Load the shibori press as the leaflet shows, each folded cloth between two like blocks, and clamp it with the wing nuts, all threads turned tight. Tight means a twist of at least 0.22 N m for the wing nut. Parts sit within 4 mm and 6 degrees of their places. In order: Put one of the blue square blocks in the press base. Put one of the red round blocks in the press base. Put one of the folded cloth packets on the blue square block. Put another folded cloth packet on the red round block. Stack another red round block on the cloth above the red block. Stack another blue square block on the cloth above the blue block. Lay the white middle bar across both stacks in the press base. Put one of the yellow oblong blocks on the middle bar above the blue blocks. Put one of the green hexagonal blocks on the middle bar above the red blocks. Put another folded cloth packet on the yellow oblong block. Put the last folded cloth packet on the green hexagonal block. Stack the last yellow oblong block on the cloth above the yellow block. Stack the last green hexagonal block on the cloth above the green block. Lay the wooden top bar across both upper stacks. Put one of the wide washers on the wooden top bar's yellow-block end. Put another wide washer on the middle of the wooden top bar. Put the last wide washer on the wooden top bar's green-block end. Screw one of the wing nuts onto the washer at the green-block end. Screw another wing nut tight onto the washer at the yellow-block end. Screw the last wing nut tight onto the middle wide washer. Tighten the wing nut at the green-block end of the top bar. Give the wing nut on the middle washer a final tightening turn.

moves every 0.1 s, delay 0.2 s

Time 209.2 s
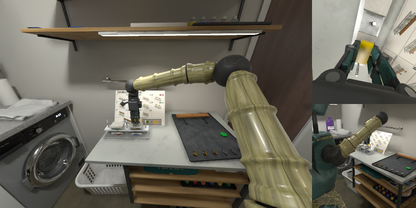C525 R466600404501600500502500600029e570514352

hold
R500500500
hold
hold
R500507499
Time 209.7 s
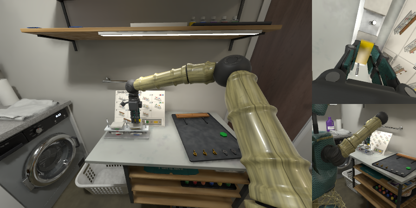C525 R466600404501600500502500600029e571514352

R500513499
R500514499
R500510500
R500505499
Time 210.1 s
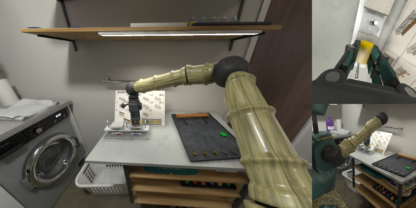C525 R466604404501600500502500600029e570515353

hold
hold
hold
hold
hold
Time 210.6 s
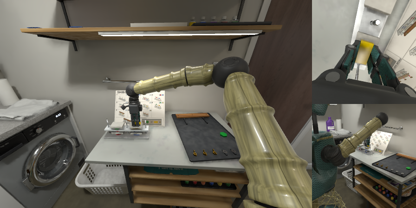C525 R466606404501600500502500600029e570515353

R499500500
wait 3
R500500499500500499510
hold
hold
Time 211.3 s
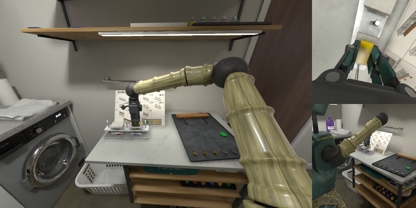C525 R466606403501600500502500600033e570515353

hold
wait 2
R499486500e503498499
R501473500
R507466499
